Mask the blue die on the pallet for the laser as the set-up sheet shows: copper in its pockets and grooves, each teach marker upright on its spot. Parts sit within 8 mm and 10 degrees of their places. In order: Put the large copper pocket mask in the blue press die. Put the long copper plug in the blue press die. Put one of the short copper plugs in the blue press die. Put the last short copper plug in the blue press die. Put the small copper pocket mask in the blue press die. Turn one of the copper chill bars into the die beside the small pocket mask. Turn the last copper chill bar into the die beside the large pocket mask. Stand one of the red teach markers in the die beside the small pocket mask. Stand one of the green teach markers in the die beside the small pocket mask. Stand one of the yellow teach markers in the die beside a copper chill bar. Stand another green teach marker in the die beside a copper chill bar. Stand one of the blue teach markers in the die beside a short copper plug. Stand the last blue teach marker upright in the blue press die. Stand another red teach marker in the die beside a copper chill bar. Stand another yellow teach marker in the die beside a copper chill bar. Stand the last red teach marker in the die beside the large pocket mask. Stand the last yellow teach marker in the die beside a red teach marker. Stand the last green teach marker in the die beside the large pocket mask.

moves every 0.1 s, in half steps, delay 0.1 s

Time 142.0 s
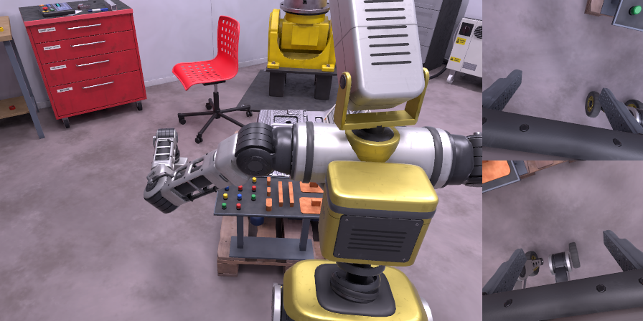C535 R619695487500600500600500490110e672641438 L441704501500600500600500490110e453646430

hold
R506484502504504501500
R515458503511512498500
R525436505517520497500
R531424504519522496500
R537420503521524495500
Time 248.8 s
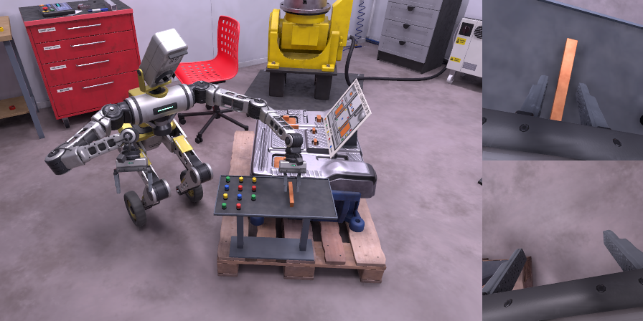C535 R398723523504589455400500491110e327696537 L554748552497590456400500506041e520692639

hold
hold
L502500501500500500460
hold
hold
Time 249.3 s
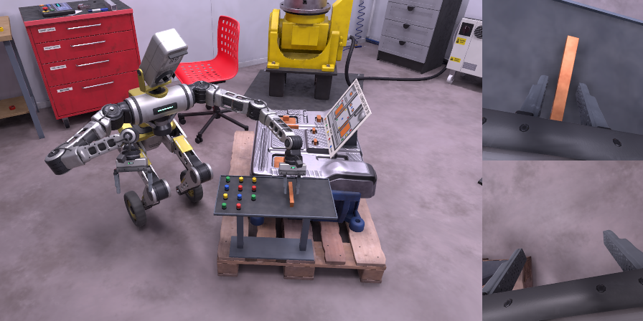C535 R398723523504589455400500491110e327696537 L554750552497590456400500506030e520693638

L500500500
L500498500
L500484500
L500466500
L499448497
L500444500
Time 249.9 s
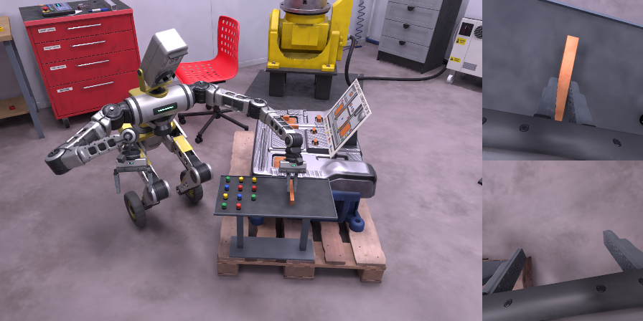C535 R398723523504589455400500491110e327696537 L554746552497590457400500506016e520692639

L502464501
L500484500
hold
hold
hold
hold
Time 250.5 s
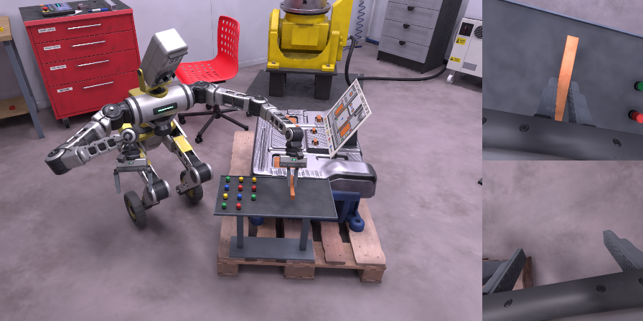C535 R398723523504589455400500491110e327696537 L554740552497590457400500506016e521689639

L500496500
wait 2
L502488521500490500500
L504480544500480500500
L507484561497474501500
L506492569499472502500e519490581
L506498577502468501500e513486584
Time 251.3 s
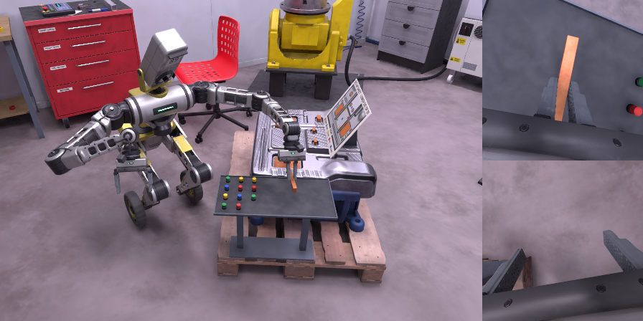C535 R398723523504589455400500491110e327696537 L555737562504590456401500490016e524688651

L506496579500464500500e508486583
L507498582500464500500
L507496582499466502500
L507496582499464502500
L507498582502464501500
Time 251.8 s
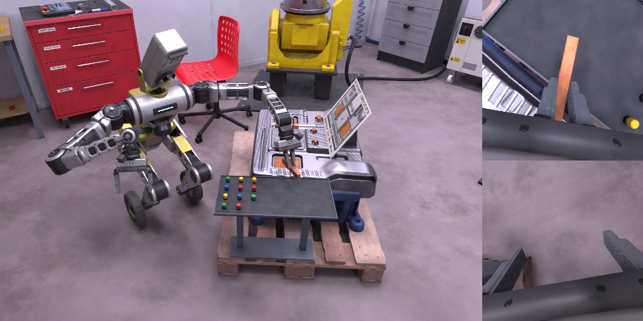C535 R398723523504589455400500491110e327696537 L557737585518590460410499457016e526685674

L507498582502464501500
L507498582500464500500
L506498584500464500500
L507496582500466500500
L507496582500466500500
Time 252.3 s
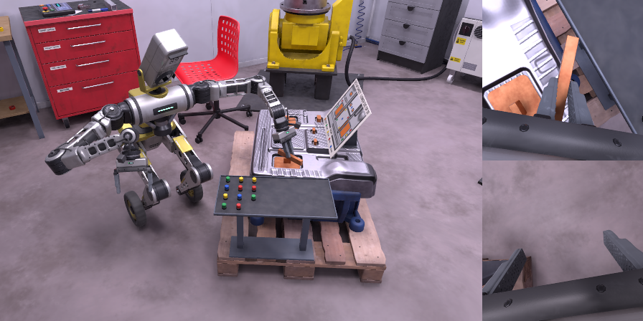C535 R398723523504589455400500491110e327696537 L559737608531590469430500429016e522685692

L506498584500464500500
L506498584500464500500
L506498584502464501500
L506496584502464501500
L506496584500464500500
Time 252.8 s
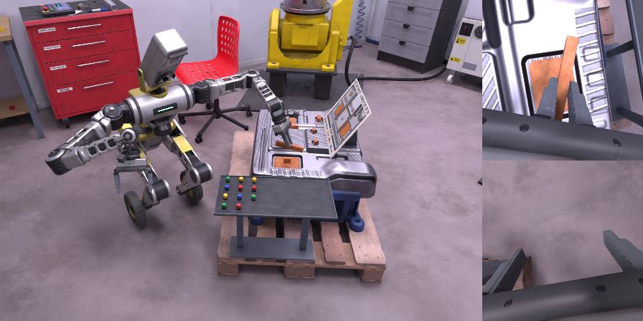C535 R398723523504589455400500491110e327696537 L560737631539590482458500409016e514683707

L503498584500464500500
L502504582500466500500
L504528566500472500500
L502554547500480500500
L501568527501490498500
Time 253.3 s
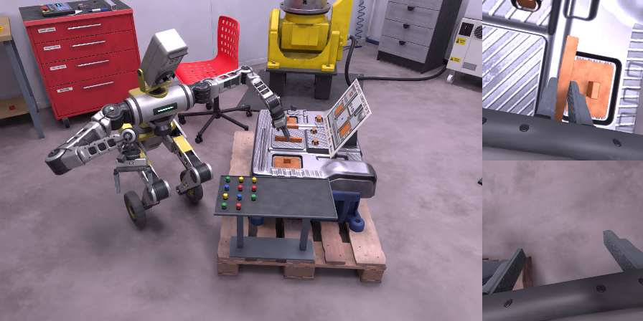C535 R398723523504589455400500491110e327696537 L562742652543590494488499401016e506681718

L499566509
L498558499500500500500
L498546499
L498532499
L498522499
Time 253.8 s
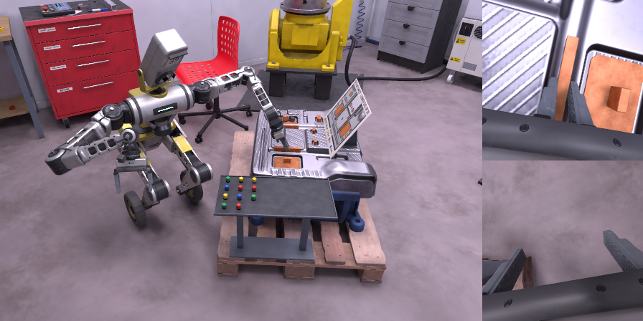C535 R398723523504589455400500491110e327696537 L562758654543590496491500400016e507682716

L499510502
hold
hold
L500502500502500501515
L500502500502500501511
hold
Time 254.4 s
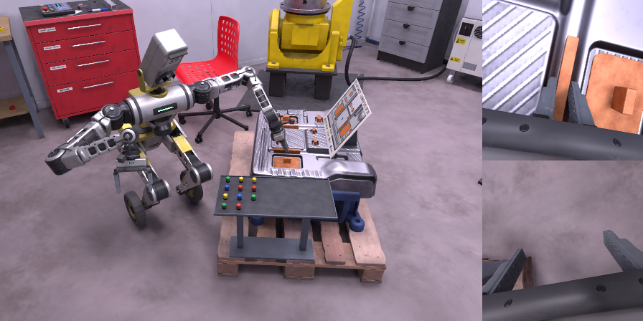C535 R398723523504589455400500491110e327696537 L561761654543590495490500400028e508682715

hold
L501488503
Re502500501 L501462503e488502514
L499434497498500499516
L497414493
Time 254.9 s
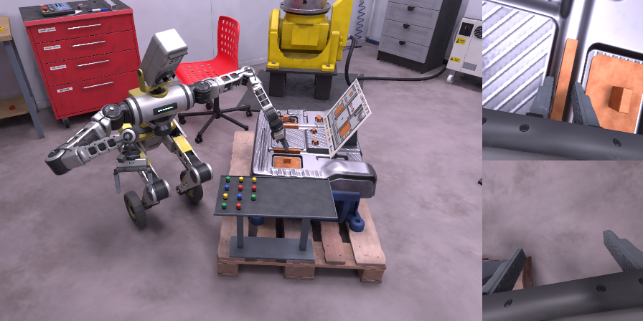C535 R398723523504589455400500491110e328696537 L562757654543590496491500400027e507682716

L486420474501506498500
L468448437501516498500
L455476411499522497500
L449490404499522497500
L445498404499522497500
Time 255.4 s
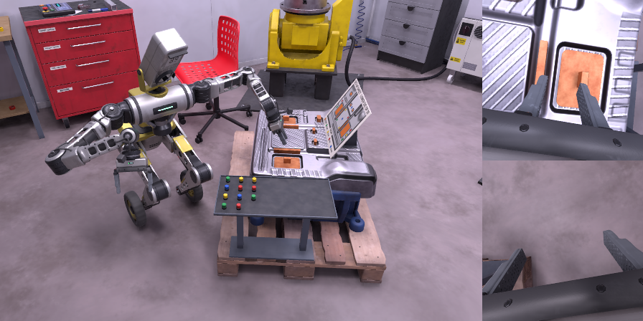C535 R398723523504589455400500491110e327696537 L555740642544589491481500402043e509682715

L443500403498522496500
L442498404498522496500
L441498406498524496500
L439498405498524496500
L438498407498522496500e532504415
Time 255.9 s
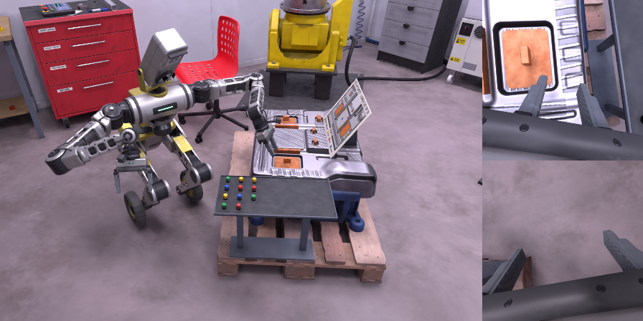C535 R398723523504589455400500491110e328696537 L539740615544587481460500408043e519685697

L437498408498522496500
L437496408498522496500
L435498411497522498500
L433498410497524498500
L432498412497524498500
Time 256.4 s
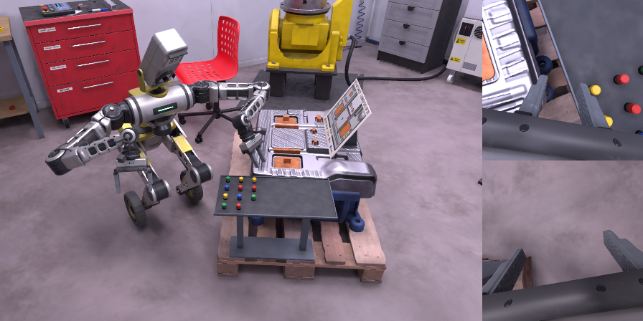C535 R398723523504589455400500491110e328697537 L522739589542585470441500419043e526687673

L431498414497524498500e493500408
L431498416497522498500
L436498424497520498500
L452498446497516498500
L478498475
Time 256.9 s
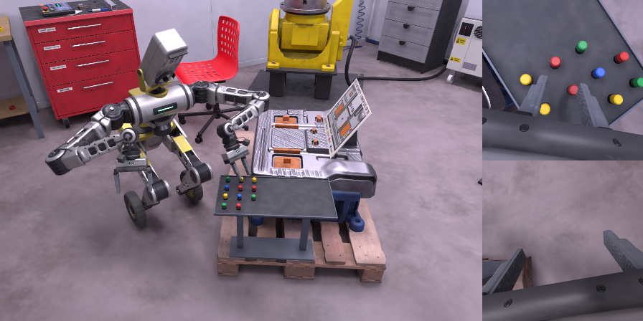C535 R398723523504589455400500491110e328697537 L503739566537584459426500433043e523688648

hold
hold
hold
hold
L500522500
L500542500
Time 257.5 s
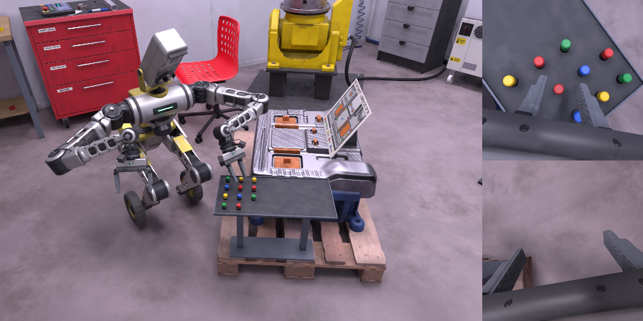C535 R398723523504589455400500491110e328697537 L500739563536583457423500436043e523689645

L500544500
L500540500
L500534500
L500528500e498504496
L500516500e498502496
